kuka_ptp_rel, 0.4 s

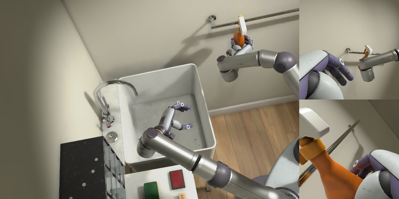R joints -4 42 81 77 -94 23, 589 -456 495, 69 -70 -18, -71 -71 3, 44, tips 17 18 137, 25 79 138, 6 80 138, -14 79 134. L joints 1 38 36 52 99 -27, 520 144 634, -45 -64 -62, -64 72 -27, 60, tips 17 -13 136, 26 -90 138, 6 -89 138, -15 -90 134. Camera 104 646 1864, 42 -33 -84, -79 -58 -16

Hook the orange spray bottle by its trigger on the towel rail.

R: PTP_REL {A1 2.42, A2 2.04, A3 -6.23, A4 -1.42, A5 3.18, A6 -3.65}
R: GRIP(29.9)
